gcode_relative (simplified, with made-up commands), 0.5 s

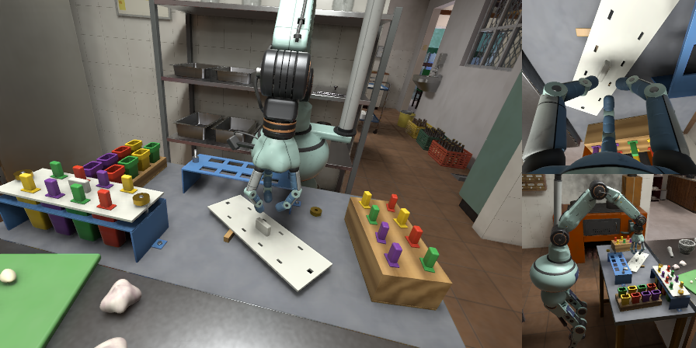R 509 78 91, 0 0 -100, -84 54 0, 28, tips 0 -26 146, 17 10 145, -17 10 145. Base. Camera 947 177 383, -86 -24 -45, -31 95 8

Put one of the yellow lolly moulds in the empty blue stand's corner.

G91 G1 X3.8 Y-3.2 Z-19.5 A-0.1 B0.1 C1.1 S34.1
